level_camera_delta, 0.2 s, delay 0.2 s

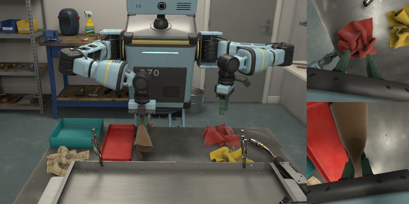R -42 582 1192, 0 100 0, 100 0 -3, 16. L 311 520 1249, 0 100 0, -49 0 -87, 40. Base. Camera 659, 0 36 93, 100 -1 0

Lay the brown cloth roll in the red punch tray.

R471500501500500500493 L500500500 B500500500
